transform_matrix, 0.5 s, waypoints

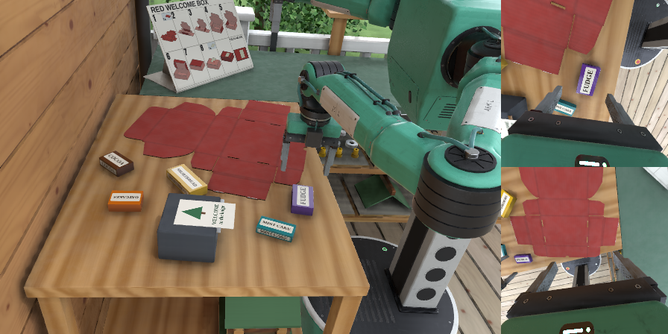R 481 -141 323, 0 0 -100, 0 -100 0, 110. L 404 243 106, 1 0 -100, -100 6 -1, 86. Base. Camera 571 1011 605, -5 -83 -55, -100 0 8
right matrix: 1.000 0.000 -0.002 0.481 0.000 -1.000 -0.001 -0.141 -0.002 0.001 -1.000 0.323; gripper: 0.110
left matrix: -0.057 -0.998 0.009 0.404 -0.998 0.057 0.001 0.243 -0.002 -0.009 -1.000 0.106; gripper: 0.086
base: 0.000 0.000 0.000

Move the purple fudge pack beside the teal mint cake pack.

left matrix: -0.108 -0.994 0.007 0.398 -0.994 0.108 0.001 0.239 -0.001 -0.007 -1.000 0.099
base: 0.000 -0.001 0.000
